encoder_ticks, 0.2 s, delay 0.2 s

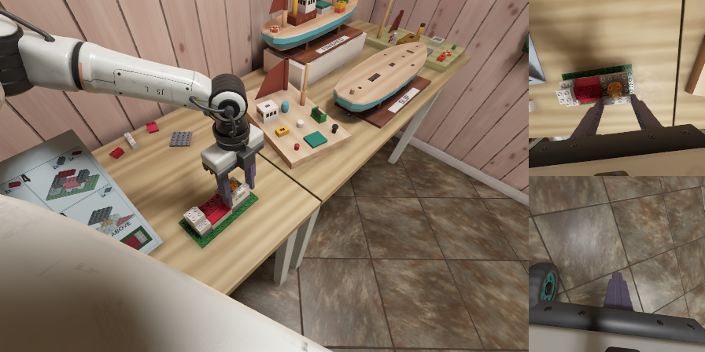R joints -16 9 10 28 -85 -3 -100, 73 -423 333, 19 -27 -94, -5 -96 26, 0. L joints 90 49 -110 106 -92 71 129, 421 232 803, -5 -2 -100, 95 -31 -4, 63. Torso joints 343. Base. Head 25 52. Camera 137 31 1305, 56 26 -79, 42 -91 0
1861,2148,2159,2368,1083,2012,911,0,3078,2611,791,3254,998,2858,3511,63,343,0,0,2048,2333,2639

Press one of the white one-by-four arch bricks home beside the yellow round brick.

1859,2148,2160,2371,1100,2012,893,0,3074,2613,791,3252,1001,2856,3506,78,343,0,0,2048,2333,2639
